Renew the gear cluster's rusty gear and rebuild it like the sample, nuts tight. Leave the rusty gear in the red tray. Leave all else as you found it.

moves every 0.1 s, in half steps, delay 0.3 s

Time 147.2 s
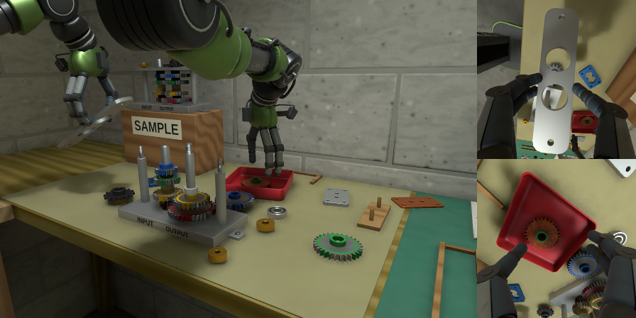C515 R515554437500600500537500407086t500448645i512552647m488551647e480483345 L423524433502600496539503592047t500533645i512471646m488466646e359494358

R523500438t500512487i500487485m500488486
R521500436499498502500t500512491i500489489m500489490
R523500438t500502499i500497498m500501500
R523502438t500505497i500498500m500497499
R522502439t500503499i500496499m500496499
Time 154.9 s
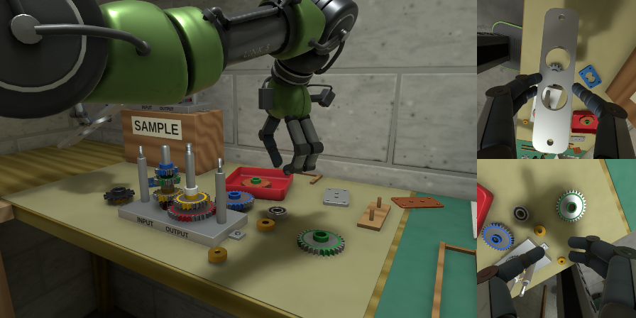C515 R521542381500600498543498410033t500474630i512525631m488524631e463494309 L423524433502600496539503592047t500532645i512470646m488465646e359494358

R543558485
R533556487500504500500
R521542492
R510530495
R501520496
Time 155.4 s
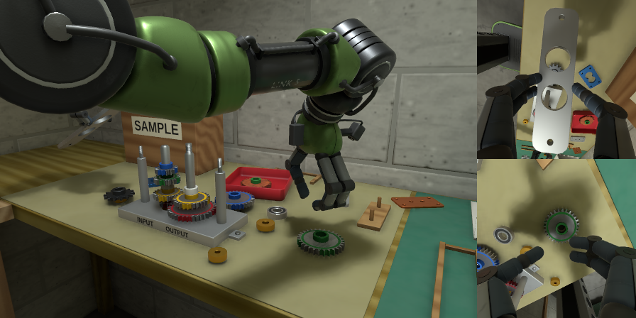C515 R531555378500600500541500409035t500474630i512526631m488526631e467494312 L423524433502600496539503592047t500532645i512470646m488465646e359494358

R497514497
hold
R497504500
hold
hold
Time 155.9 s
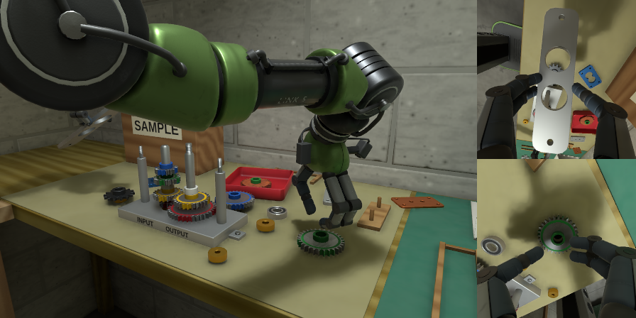C515 R533561377500600500540500408035t500474630i512526631m488526631e469494313 L423524433502600496539503592047t500532645i512470646m488465646e359494358

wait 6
R498518496501504498500
R500538494501508498500t500501500i500499500m500499500
R500550494t500503498i500498499m500498499
R501546496t500501500i500499500m500499500
R500530497i500499500m500499500
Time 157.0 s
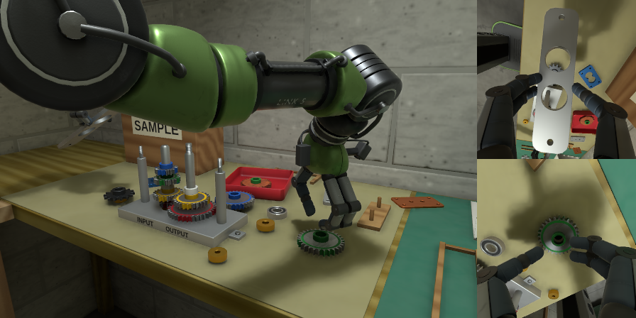C515 R533562377500600500539500408035t500474630i512526631m488526631e469494313 L423524433502600496539503592047t500532645i512470646m488465646e359494358

hold
Rt500503501i500496500m500496500
Rt500504501i500495500m500495500
Ri500495500m500495500
Rt500503501i500495500m500495500
